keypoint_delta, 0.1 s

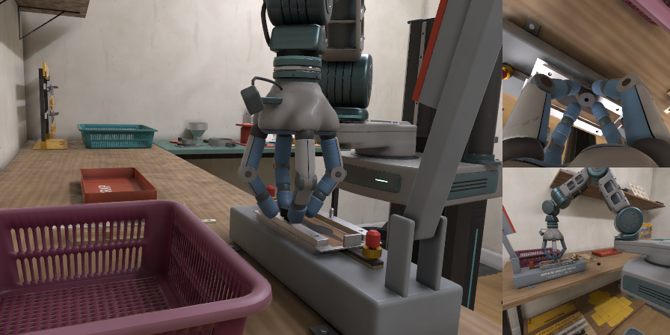R 56 130 536, 0 100 0, -17 0 99, 32, tips 0 -26 157, 25 0 157, 0 25 157, -25 0 157. Camera 230, 1 15 99, 100 -3 0

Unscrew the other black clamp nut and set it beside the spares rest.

R500500501499500509500500490t500505500i496500500m500495500r505500500
